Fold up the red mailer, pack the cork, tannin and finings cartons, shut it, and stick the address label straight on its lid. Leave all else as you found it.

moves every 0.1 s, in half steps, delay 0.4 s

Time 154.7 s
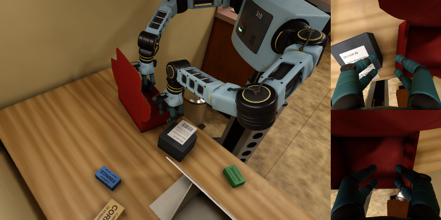C545 R491663453496600500448498585038t519473631i519527631m481527631r481473631e525587520 L520663406497600499448499585037t519526631i519473631m481473631r481527631e564589346

R513500500500492500500 L527498508500492500500 B507514483
R513498500500492500500 L525498507500492500500 B506513484
R512498497500492500500 L523498506500492500500 B506512484
R513498500500492500500 L525500507501494498500 B505512485
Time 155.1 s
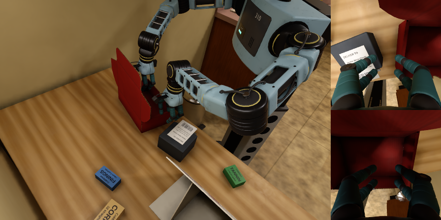C545 R491663452495600500448498585038t519473631i519527631m481527631r481473631e527587519 L520663406497600499447499585037t519526631i519473631m481473631r481527631e556588341

R510500500500492500500 L522500507501494498500 B505511486
R510500500500494500500 L521500506500494500500 B505510487
R510498500500494500500 L521498506500494500500 B505510487
R510498500500494500500 L518498506500494500500 B504509488
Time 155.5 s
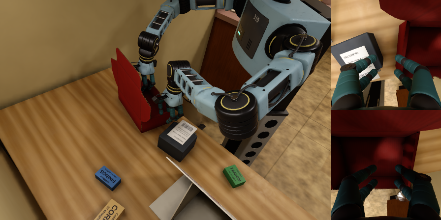C545 R491663452495600500448498585038t519473631i519527631m481527631r481473631e529587517 L520663406497600498447500585037t519526631i519473631m481473631r481527631e548589337

R508498499 L518498504500494500500 B504508489
R508498499500496500500 L516498505 B504507491
R507500501500496500500 L515500504500496500500 B503507492
R507500501500496500500 L512500504500496500500 B503506493
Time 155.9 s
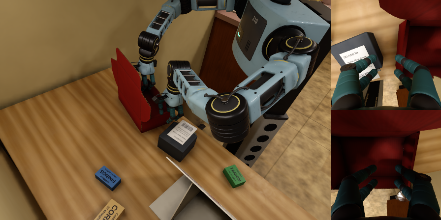C545 R491663453495600500448498585038t519473631i519527631m481527631r481473631e530587517 L520663406497600499448499585037t519526631i519473631m481473631r481527631e544589336

R507500501500496500500 L513500503500496500500 B502505493
R506498499 L510498503 B502504494
R504498501 L509498502 B502504496
R504498501500498500500 L506498502500498500500 B501503497
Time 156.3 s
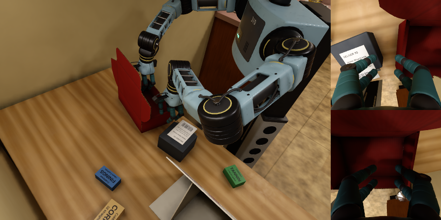C545 R491663453495600500448498585038t519473631i519527631m481527631r481473631e531586516 L520663406497600499448499585037t519526631i519473631m481473631r481527631e540590335

L504500501
hold
hold
hold
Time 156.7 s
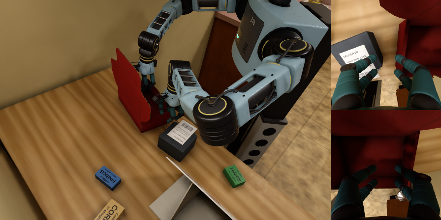C545 R491663453495600500448498585038t519473631i519527631m481527631r481473631e531586516 L520663406497600499447499585037t519526631i519473631m481473631r481527631e537590334

hold
hold
R501534496497500500500
R500570490494502501500
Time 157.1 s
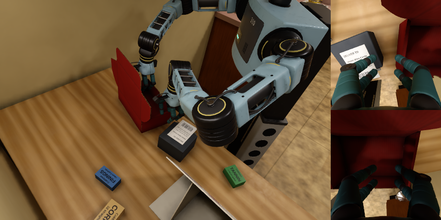C545 R491663452495600500447498585038t519473631i519527631m481527631r481473631e532586516 L521663406497600499447499585037t519526631i519473631m481473631r481527631e537590334

R500598490
R501602496
R503592500
R504576501
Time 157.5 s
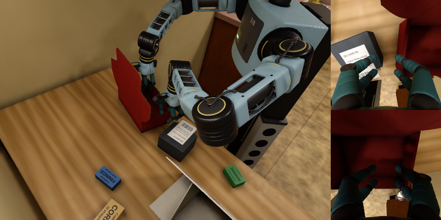C545 R491664452495600500447498585038t519473631i519527631m481527631r481473631e532587516 L520663406497600499447499585037t519526631i519473631m481473631r481527631e537590334

R503558500
R502540501
R502522501
Rm500500501
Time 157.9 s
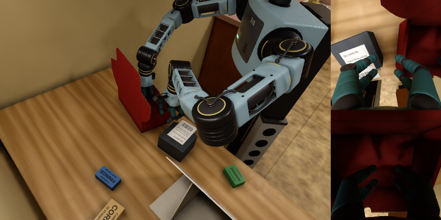C545 R491681451496600498448500586038t519473631i519527631m481527631r481473631e533595511 L520663406497600499447499585037t519526631i519473631m481473631r481527631e537590334

R502514501r500499501
hold
Rr500499502
L500498497502498501500
